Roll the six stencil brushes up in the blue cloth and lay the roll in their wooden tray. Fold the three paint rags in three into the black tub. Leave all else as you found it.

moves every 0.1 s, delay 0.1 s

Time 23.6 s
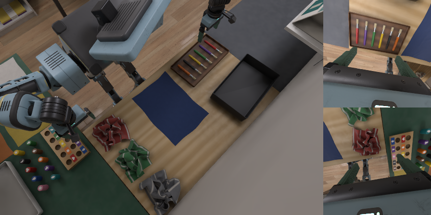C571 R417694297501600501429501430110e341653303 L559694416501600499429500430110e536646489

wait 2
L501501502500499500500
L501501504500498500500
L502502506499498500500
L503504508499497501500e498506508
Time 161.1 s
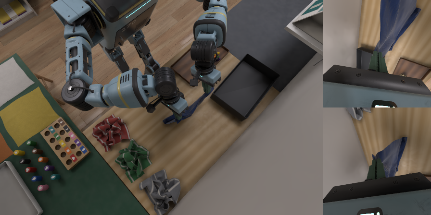C571 R518686304527592472436539566001e429656316 L551687334527592472435539566002e557648422

R511471489494500494500 L511471489493500493500
R512472488494500494500 L511472489493500494500
R513472487494500494500 L512472489494500494500
R513472487494500494500 L511472488494500494500
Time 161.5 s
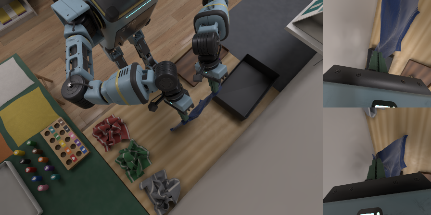C571 R523674299535586464440551562001e431651317 L556674329535586464439551561002e555643422

R512473487494500494500 L510473489494500494500
R509479490495500496500 L508479492496500496500
R507486493497500497500 L507486494497500497500
R504493497 L504493496
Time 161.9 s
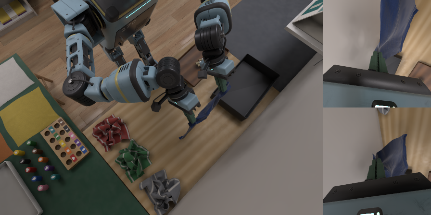C571 R528661293542579456444561557001e433647318 L561662324542580457444560557002e552639421

R501498499499500499500
L499500500
hold
hold
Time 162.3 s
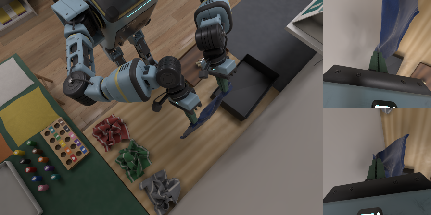C571 R528660293543578456445562556001e434647318 L561661324543579456445561556002e551638421

hold
hold
hold
hold
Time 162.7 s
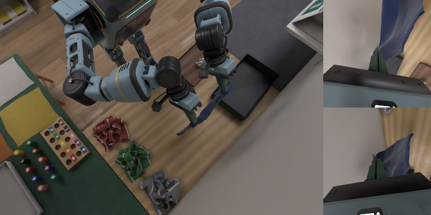C571 R529660293543578456445562556001e434647318 L561661324543579456445561556002e551638421

hold
hold
hold
hold
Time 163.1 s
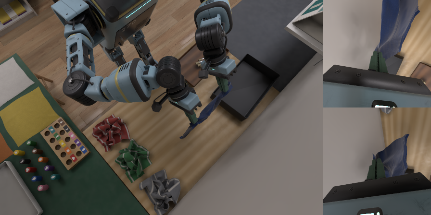C571 R528660293543578456445562556001e434647318 L561661324543579456445561556002e551638421

hold
hold
hold
hold
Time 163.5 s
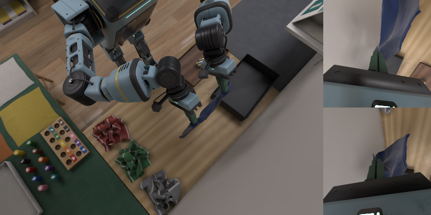C571 R528660293543578456445562556001e434647318 L561661324543579456445561556002e551638421

hold
hold
hold
hold
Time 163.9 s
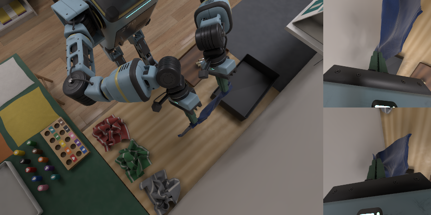C571 R528660293543578456445562556001e434647318 L561661324543579456445561556002e551638421

hold
hold
hold
hold
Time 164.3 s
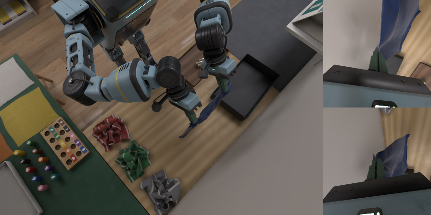C571 R528660293543578456445562556001e434647318 L561661324543579456445561556002e551638421

hold
hold
R501504493 L501504493499500499500
R502509487 L502509487
R501517484499500499500 L500517484499500499500
